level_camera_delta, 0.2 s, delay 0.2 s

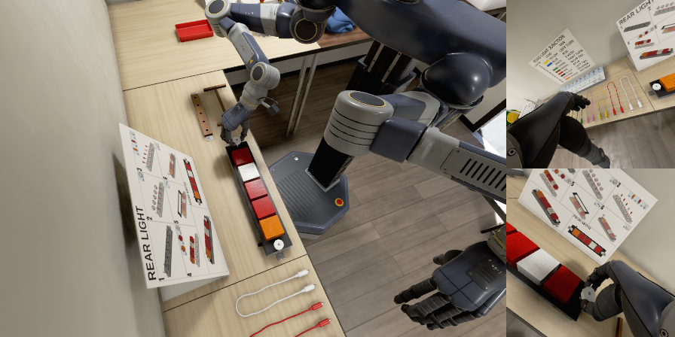R -27 715 515, 5 99 -9, -89 0 -46, 20, tips 15 28 124, 24 63 125, 6 64 125, -10 43 56, -22 42 51. L 332 493 47, 0 100 0, 79 0 61, 96, tips 15 12 123, 21 -106 124, 4 -106 125, -13 -107 122, -28 -104 102. Base. Camera 792, 4 87 49, 100 -4 0

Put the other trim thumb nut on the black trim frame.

R501501499500500500485t500517495i499494498m500490496r500499500l501499501 L500500501 B500500500
